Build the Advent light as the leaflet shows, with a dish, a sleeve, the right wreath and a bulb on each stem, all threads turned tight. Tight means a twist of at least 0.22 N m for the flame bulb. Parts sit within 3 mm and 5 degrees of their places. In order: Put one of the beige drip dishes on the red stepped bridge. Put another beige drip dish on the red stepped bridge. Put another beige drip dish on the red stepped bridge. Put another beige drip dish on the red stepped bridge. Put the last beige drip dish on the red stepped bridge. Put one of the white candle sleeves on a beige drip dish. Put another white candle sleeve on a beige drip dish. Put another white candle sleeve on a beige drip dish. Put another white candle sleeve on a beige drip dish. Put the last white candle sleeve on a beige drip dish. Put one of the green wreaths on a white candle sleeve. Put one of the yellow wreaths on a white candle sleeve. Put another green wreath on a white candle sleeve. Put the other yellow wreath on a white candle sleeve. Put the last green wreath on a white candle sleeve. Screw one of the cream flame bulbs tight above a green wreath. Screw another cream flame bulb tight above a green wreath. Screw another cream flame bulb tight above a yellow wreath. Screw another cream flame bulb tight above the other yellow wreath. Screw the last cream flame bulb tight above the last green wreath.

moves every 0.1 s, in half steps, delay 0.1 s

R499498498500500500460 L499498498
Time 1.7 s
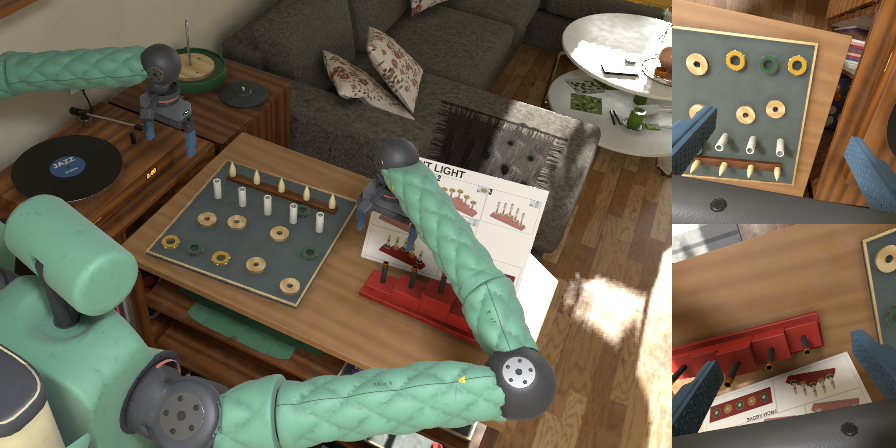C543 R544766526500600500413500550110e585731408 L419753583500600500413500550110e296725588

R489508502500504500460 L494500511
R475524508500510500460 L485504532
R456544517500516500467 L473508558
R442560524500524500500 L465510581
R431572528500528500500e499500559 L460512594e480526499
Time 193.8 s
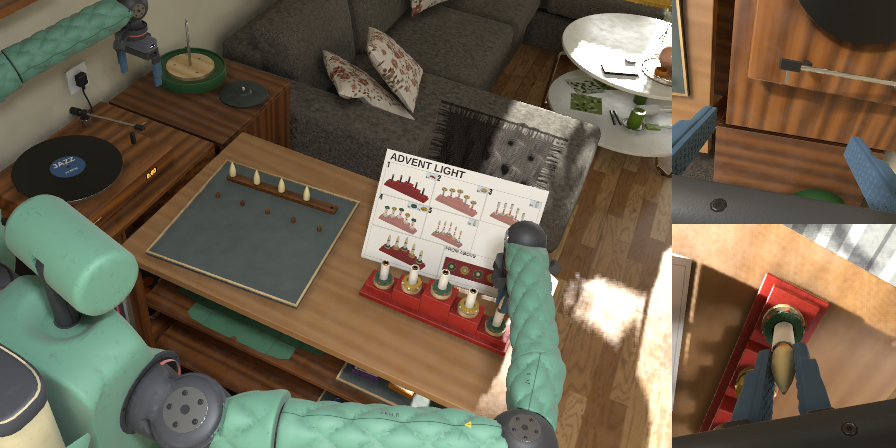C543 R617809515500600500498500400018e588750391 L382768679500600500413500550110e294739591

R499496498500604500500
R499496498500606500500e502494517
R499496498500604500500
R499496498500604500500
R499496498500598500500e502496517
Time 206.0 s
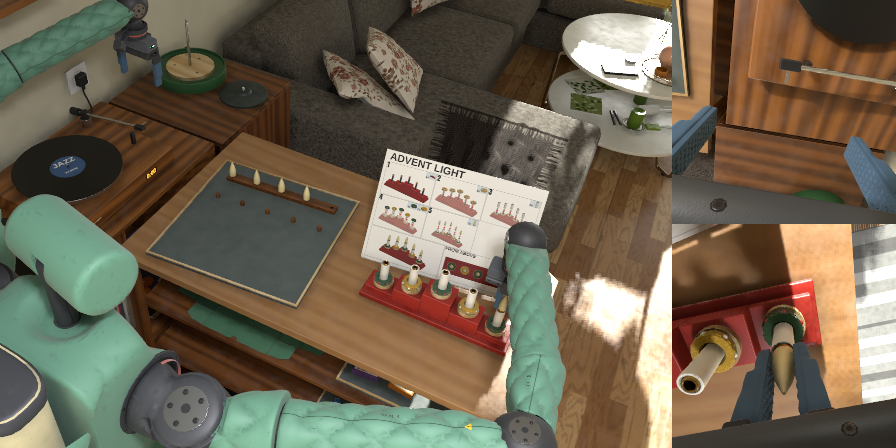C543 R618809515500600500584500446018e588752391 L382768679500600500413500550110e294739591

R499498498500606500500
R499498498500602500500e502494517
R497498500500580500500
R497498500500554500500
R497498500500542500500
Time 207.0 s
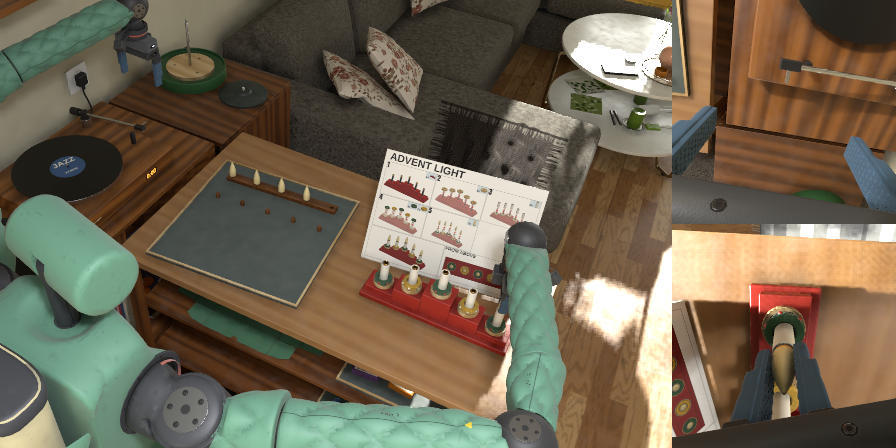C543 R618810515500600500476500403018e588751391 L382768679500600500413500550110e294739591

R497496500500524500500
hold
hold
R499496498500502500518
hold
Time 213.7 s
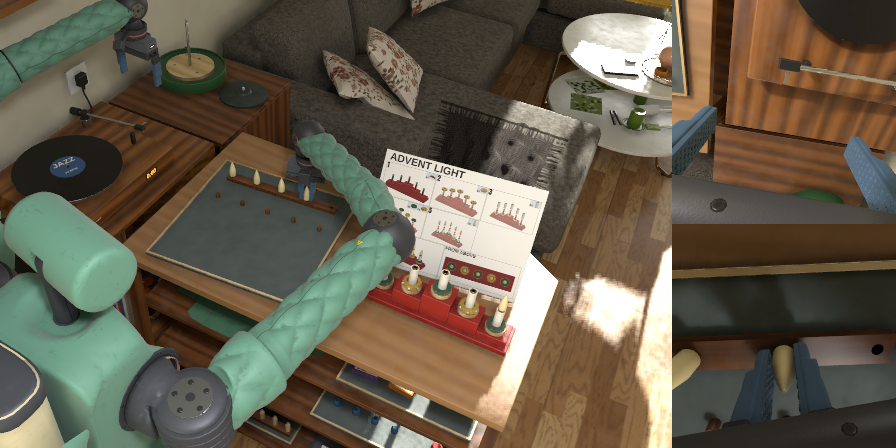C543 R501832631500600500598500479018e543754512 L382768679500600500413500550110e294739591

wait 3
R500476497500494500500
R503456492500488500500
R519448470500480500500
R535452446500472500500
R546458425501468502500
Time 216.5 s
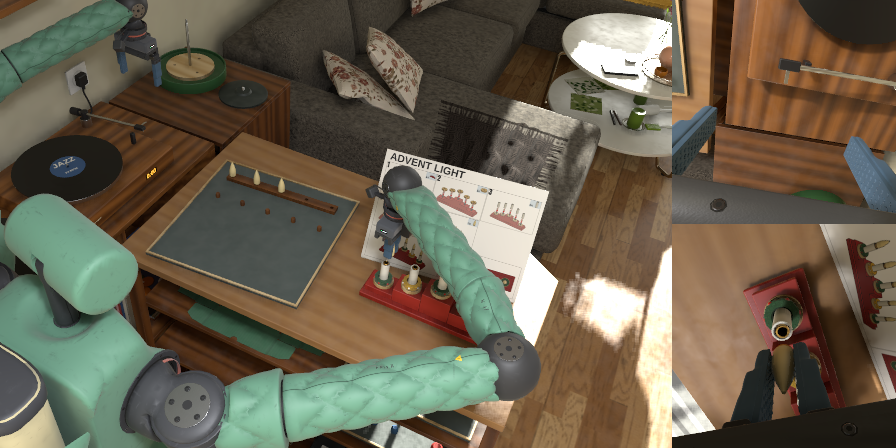C543 R553802549500600500557500582018e588746426 L382768679500600500413500550110e294739591

hold
hold
R496504501
R493510504
R493514504
R494516502
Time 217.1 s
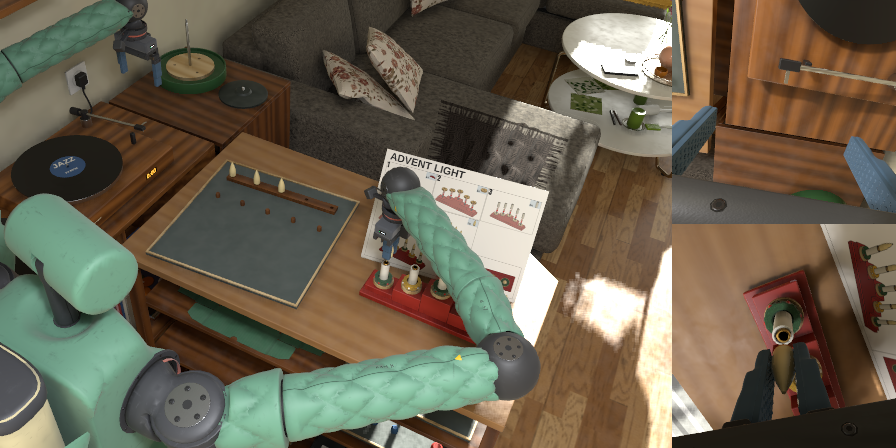C543 R552803549500600500557500582018e588746427 L382768679500600500413500550110e294739591

R497514500
R499512498
R500510497
R500508497
R500504497
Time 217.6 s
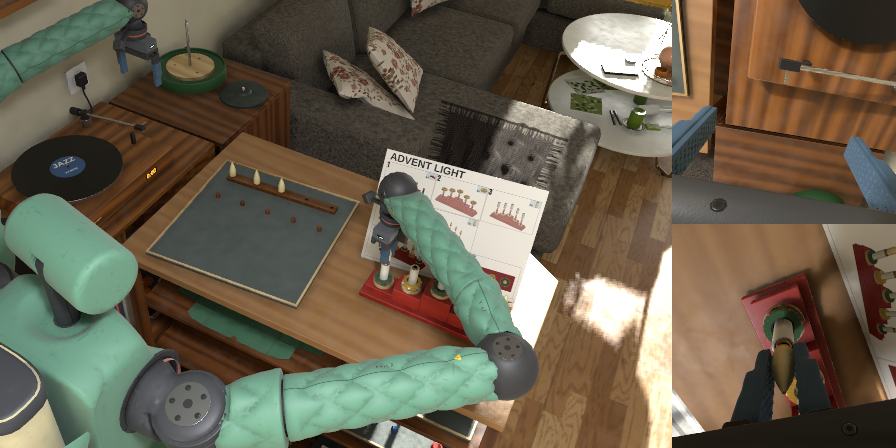C543 R551807550500600500557500582018e588748428 L382768679500600500413500550110e294739591

R500502497500506500500
R500500497500542500500e496492517
R502498499500580500500
R502498499500594500500
R502498499500600500500
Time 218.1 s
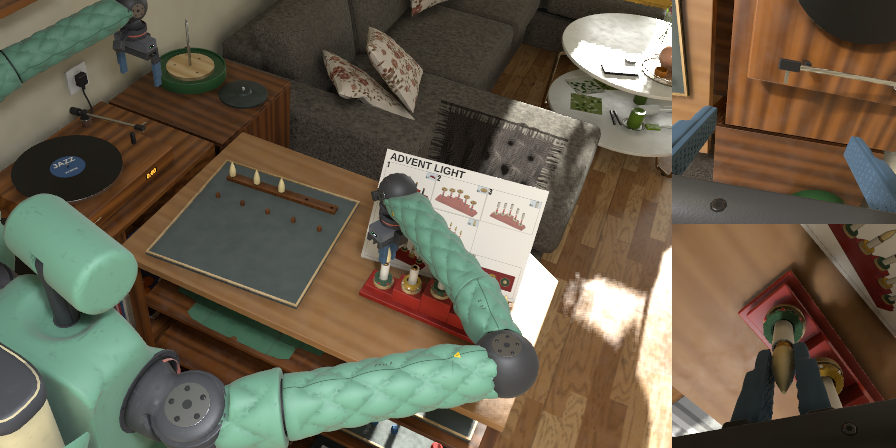C543 R551808550500600500589500545018e588747428 L382768679500600500413500550110e294739591

R500498497500600500500e498496513
R500498497502600499500
R502498499500600500500
R502498499500598500500e498496513
R502498499502600499500
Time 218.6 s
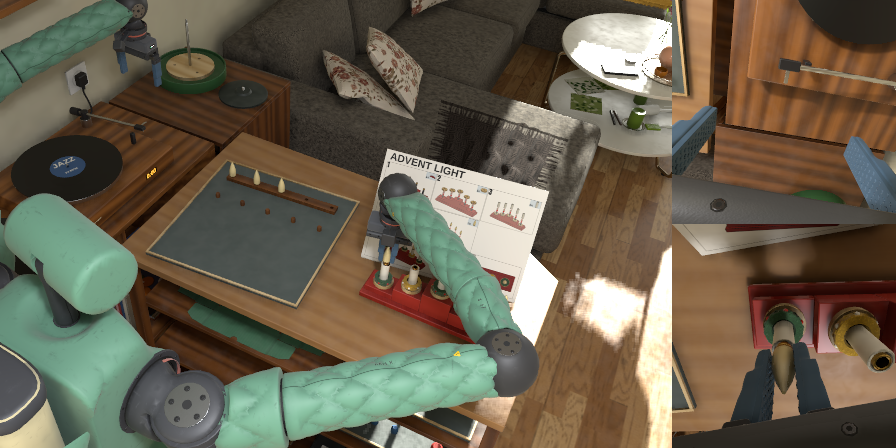C543 R551808550500600500593500463018e587746428 L382768679500600500413500550110e294739591

R500498497500600500500e496490514
R502498496500598500500
R500498497500600500500
R502498496500600500500
R500498497500600500500e496490514
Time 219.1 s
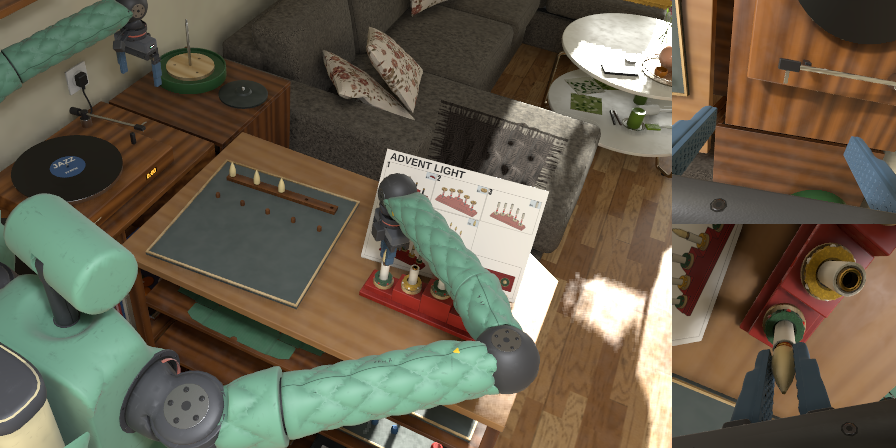C543 R551808550500600500525500403018e587743428 L382768679500600500413500550110e294739591

R502498496500602500500
R502498496500598500500
R502498496500600500500
R502498496500592500500e496492517
R502498496500558500500
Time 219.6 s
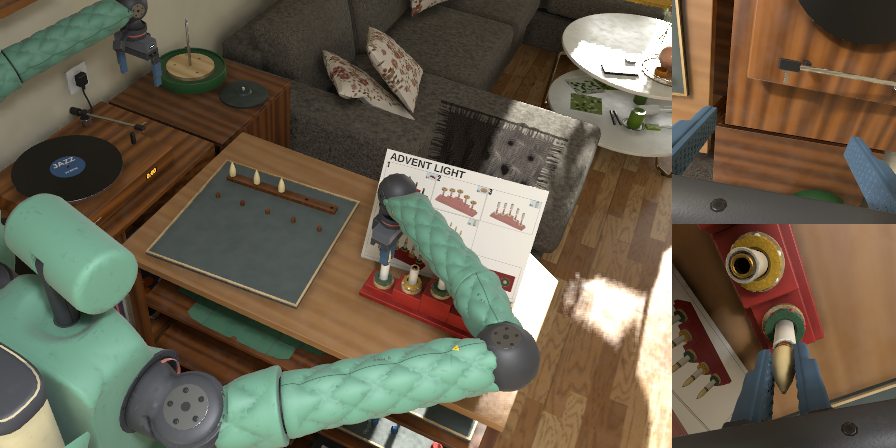C543 R551808550500600500430500429018e587741428 L382768679500600500413500550110e294739591

R502498496500520500500
hold
hold
R502498496500498500510
R502498496500498500508
hold
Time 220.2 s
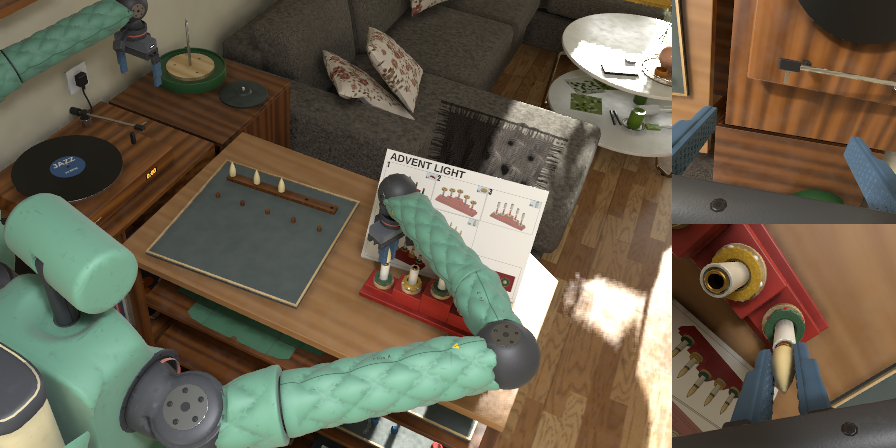C543 R551808550500600500424500435018e586740428 L382768679500600500413500550110e294739591

hold
R499498498500492500500
R499498498500456500500
R502496499500416500500
R502496499500398500500e501512513
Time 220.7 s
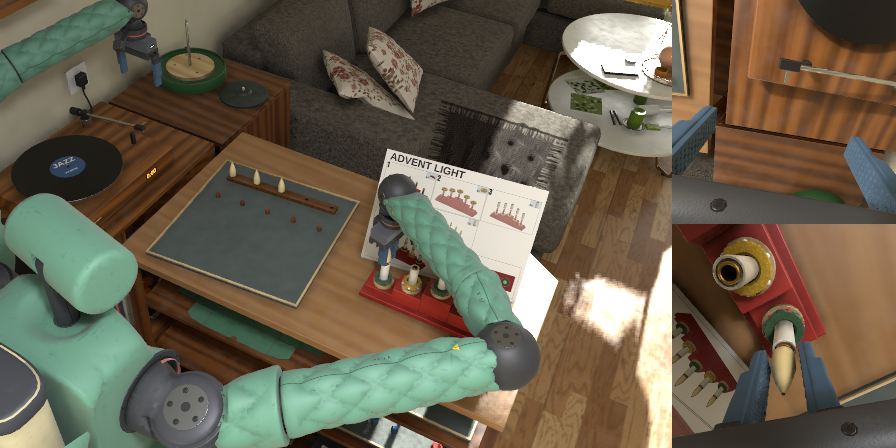C543 R551808550500600500441500419026e587741428 L382768679500600500413500550110e294739591

R500498497500396500500
R500498497500396500500e499508514
R500498497500396500500
R500498497500392500500
R500498497500394500500e501510513
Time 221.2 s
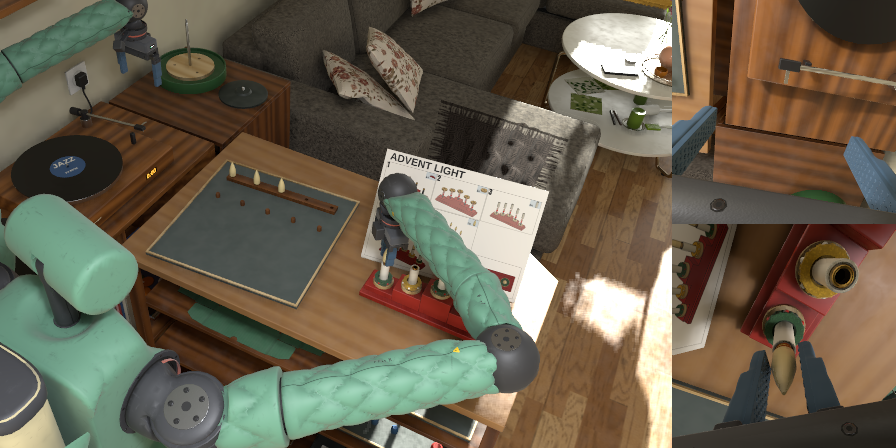C543 R551808550500600499546500411026e587744428 L382768679500600500413500550110e294739591

R500498497500396500500
R499496498501394502500
R500498497501394502500e499508511
R500498497500398500500
R500496497502396499500
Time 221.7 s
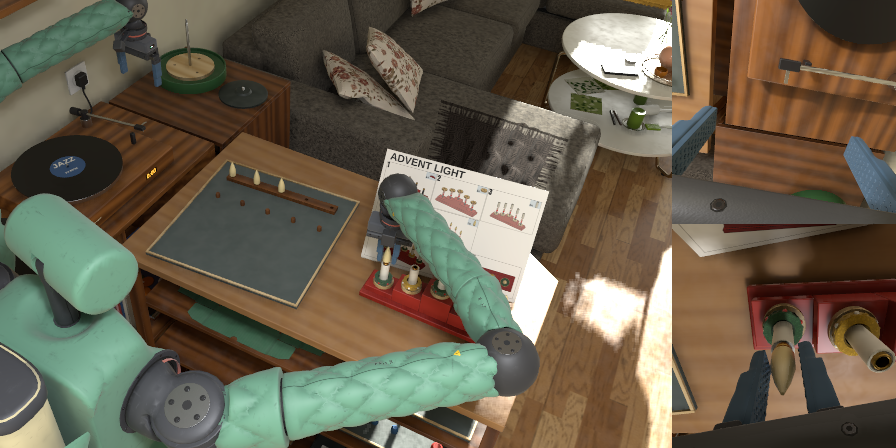C543 R551808550500600500598500480026e587745428 L382768679500600500413500550110e294739591

R500498497500396500500
R500498497500396500500e499508514
R499498498500394500500
R500498497501396502500
R500498497501394502500e499510514
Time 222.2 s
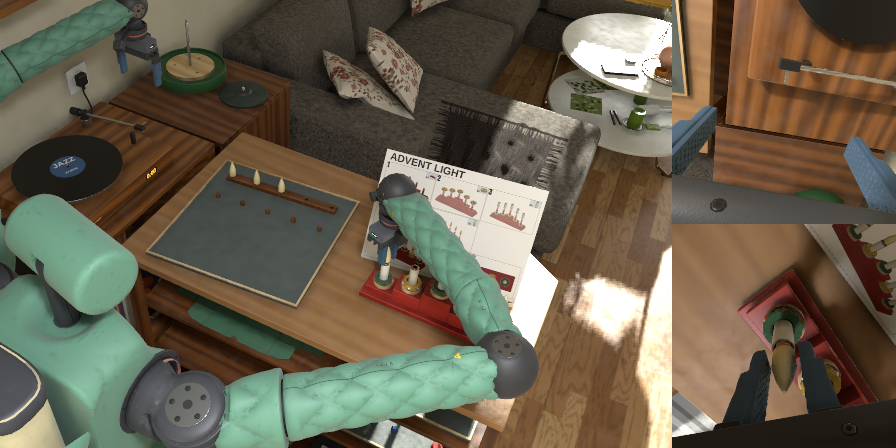C543 R551808550500600500570500572026e588747428 L382768679500600500413500550110e294739591

R502498499500394500500
R502496499500396500500
R500498497500396500500e499508514
R500498497500394500500
R499498498500394500500
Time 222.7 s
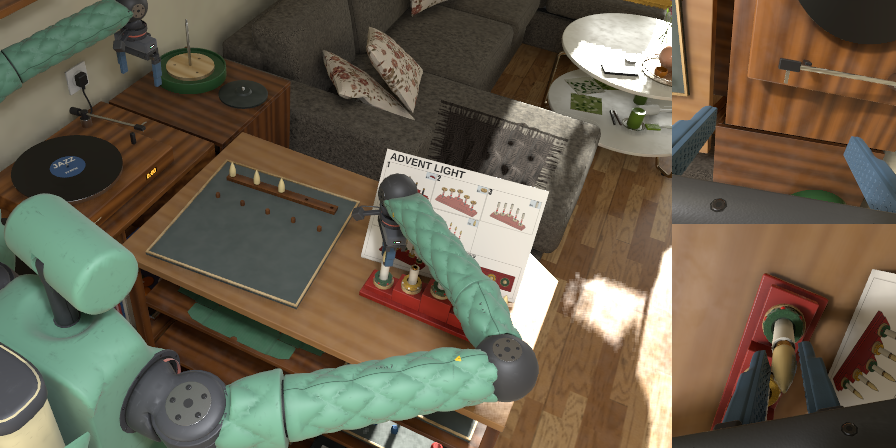C543 R551808550500600500478500598026e588749428 L382768679500600500413500550110e294739591

R500498497500394500500e499508514
R500498497500394500500
R500496497500394500500
R500498497500396500500e499510514
R502496499500402500500
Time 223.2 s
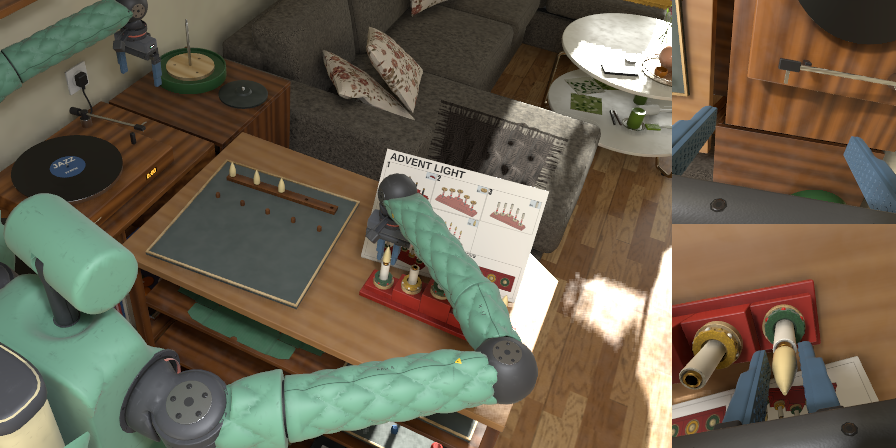C543 R551808550500600500403500523026e588751428 L382768679500600500413500550110e294739591

R500498497500440500500
R500498497500480500500
R500498497
R500498497500500500483
hold
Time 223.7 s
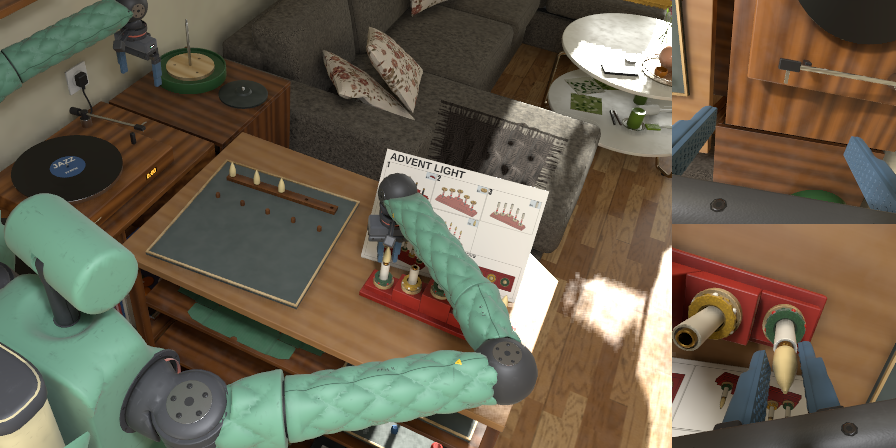C543 R551808550500600500400500496026e588752428 L382768679500600500413500550110e294739591

hold
hold
R500498497500508500500
R500498497500546500500e498496513
R500498497500584500500
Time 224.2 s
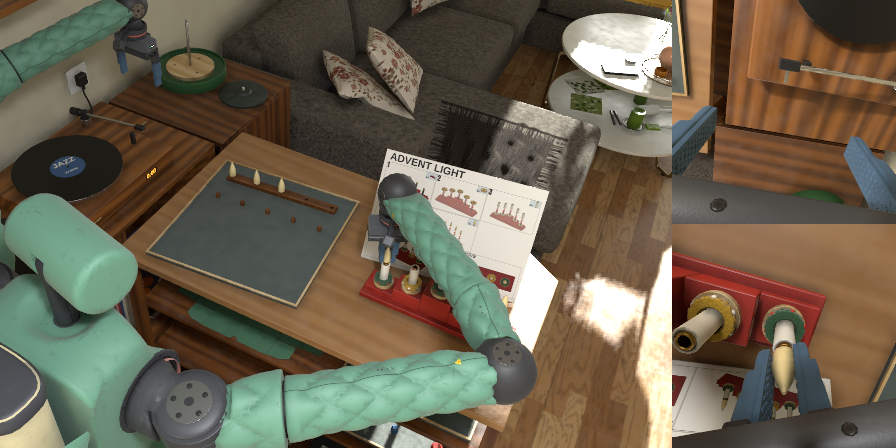C543 R551808550500600500401500511018e588751428 L382768679500600500413500550110e294739591

R500498497500600500500e498496513
R502498499500606500500
R502498499500606500500
R502498499502606499500e498494510
R502498499502604499500
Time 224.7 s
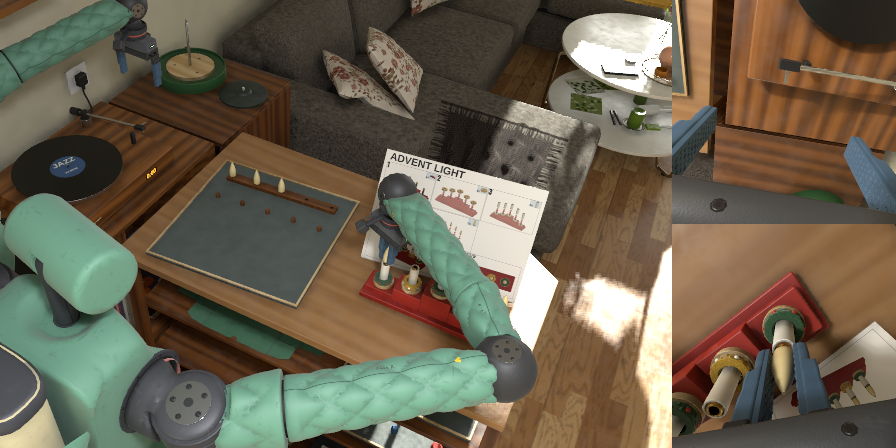C543 R551808550500600500445500584018e588751428 L382768679500600500413500550110e294739591

R503498497500606500500
R502498496500606500500e498496513
R502498496502608499500
R502498496502606499500
R502498496500604500500e498498513
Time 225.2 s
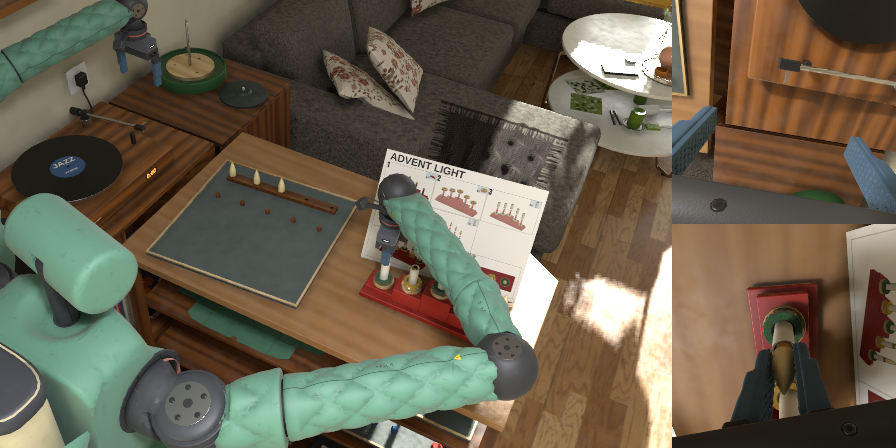C543 R551809550500600500542500591018e588748428 L382768679500600500413500550110e294739591

R502498496500604500500
R502498496499606498500e498494513
R502498496499604498500
R502498496500606500500e496492517
R502498496500606500500
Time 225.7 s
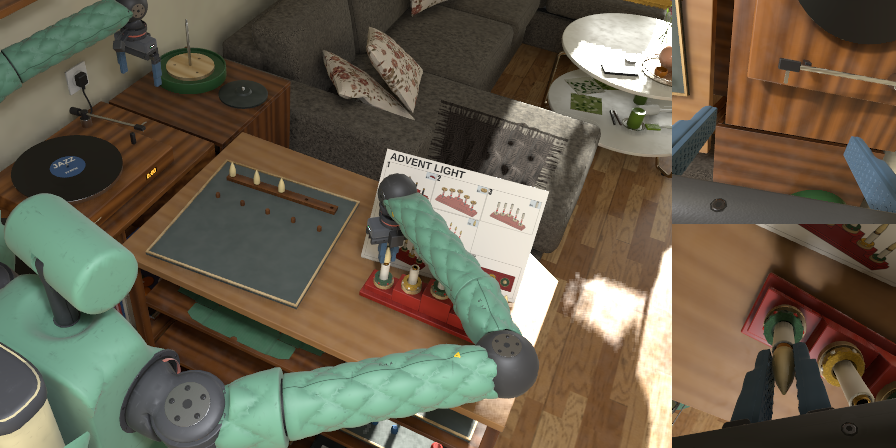C543 R551809550500600500599500514018e588747428 L382768679500600500413500550110e294739591

R502498496499604498500
R502498496499606498500e498494513
R500498494500604500500
R500498494500604500500e496494517
R500498494498606501500
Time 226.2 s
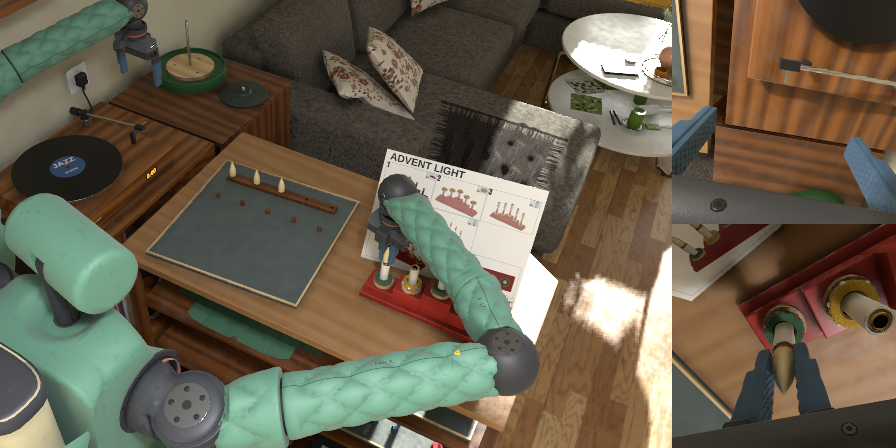C543 R551809550500600501558500418018e587744428 L382768679500600500413500550110e294739591

R499498496498604501500
R499498496500604500500e496492517
R500498497500604500500
R500498497498606501500
R500498497498606501500e498496513
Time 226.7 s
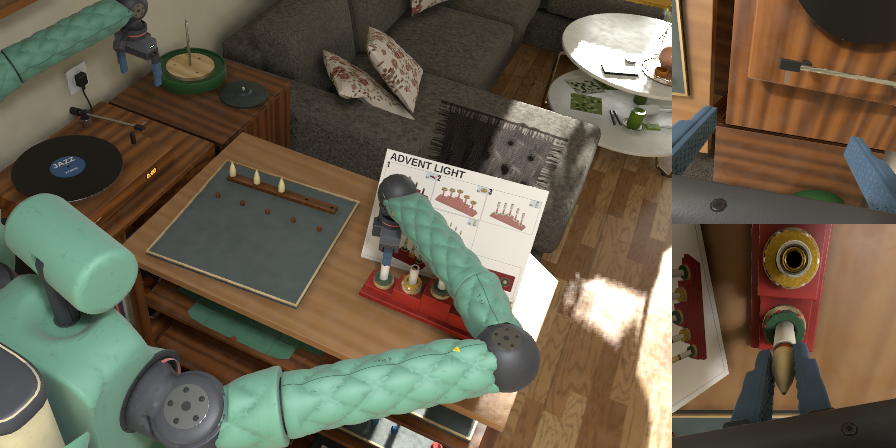C543 R551809550500600500463500407018e587742428 L382768679500600500413500550110e294739591

R500498497500598500500
R500498497500560500500
R500498497500522500500
hold
hold
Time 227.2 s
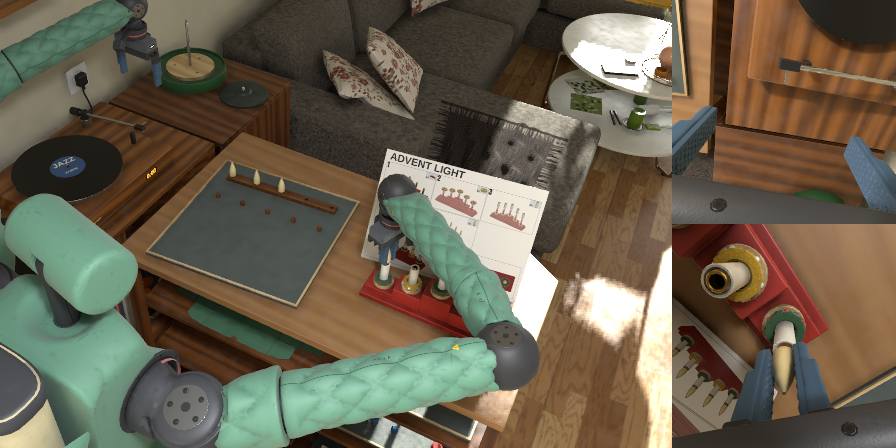C543 R551809550500600500425500434018e587741428 L382768679500600500413500550110e294739591

R500498497500500500510
R500498497500500500508
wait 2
R500498497501492502500
R500498497501456502500e499504511
R500498497500416500500
